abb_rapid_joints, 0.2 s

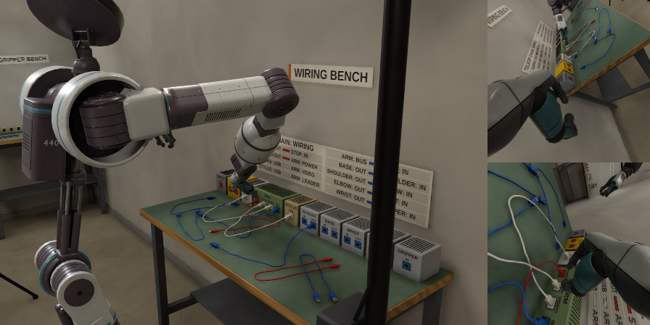R joints 106 12 -134 93 -3 -20 62, 724 146 104, 65 3 -76, -2 100 2, 14, tips 21 34 153, 23 82 155, 9 54 92. L joints 108 73 -124 55 -27 62 57, 655 752 206, 37 10 -92, -27 96 -1, 15, tips 25 -34 133, 26 -83 135, 8 -54 93. Torso joints 558. Base. Camera -370 -1276 739, 58 77 -27, 80 -60 -2
T_ROB_R: MoveAbsJ [106.3,11.8,-134.2,93.2,-3.3,-20.4,62.1], vmax, fine, tool0;
T_ROB_R: g_MoveTo 14.1;
T_ROB_R: Set_thumb [21.0,33.8,153.0];
T_ROB_R: Set_index [22.8,82.3,154.8];
T_ROB_R: Set_middle [8.9,54.3,92.4];
T_ROB_L: MoveAbsJ [107.9,73.2,-123.6,55.5,-26.9,61.7,57.3], vmax, fine, tool0;
T_ROB_L: g_MoveTo 14.6;
T_ROB_L: Set_thumb [24.6,-33.5,133.3];
T_ROB_L: Set_index [25.7,-82.8,135.3];
T_ROB_L: Set_middle [8.3,-54.3,92.6];
Set_torso [557.7];
Set_base [0.0,0.0,0.0];

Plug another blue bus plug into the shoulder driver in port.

T_ROB_R: MoveAbsJ [103.0,6.2,-129.8,87.8,7.5,-21.2,51.6], vmax, fine, tool0;
T_ROB_R: Set_thumb [21.1,33.7,153.1];
T_ROB_R: Set_index [22.5,82.1,154.9];
T_ROB_R: Set_middle [8.8,54.6,91.8];
T_ROB_L: MoveAbsJ [108.0,73.3,-123.6,55.6,-27.0,61.7,57.4], vmax, fine, tool0;
T_ROB_L: g_MoveTo 14.7;
T_ROB_L: Set_thumb [24.7,-33.3,133.8];
T_ROB_L: Set_index [26.5,-83.2,135.2];
T_ROB_L: Set_middle [8.8,-54.3,92.1];
